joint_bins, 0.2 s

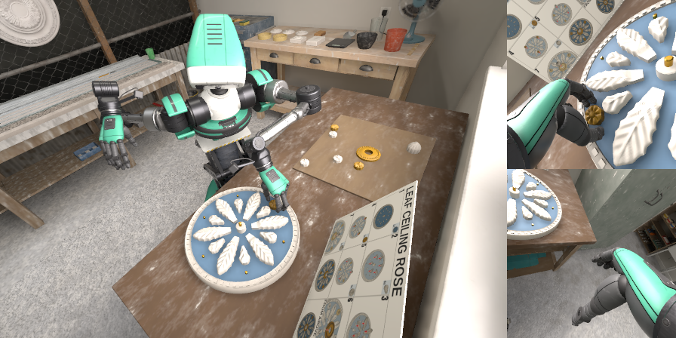R joints 112 129 -41 136 109 -95 33, 285 -414 1021, -2 2 -100, 93 -36 -2, 96, tips 15 -12 123, 21 106 124, 4 107 126, -12 107 121, -28 104 102. L joints 118 16 -96 91 62 -84 88, 608 -32 838, -1 -1 -100, -98 -18 1, 45, tips 15 -17 124, 24 -77 126, 6 -78 125, -10 -40 61, -22 -40 54. Torso joints 107. Base. Camera 1060 -273 1486, -68 27 -68, 46 88 -10

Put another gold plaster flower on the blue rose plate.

128 128 128 128 128 128 128 255 128 128 128 128 128 128 128 128 128 128 128 128 128 128 128 129 128 129 128 129 127 127 121 128 128 128 128 128 128 128 128 128 128 128 128 128 129 129 128 128 128 128
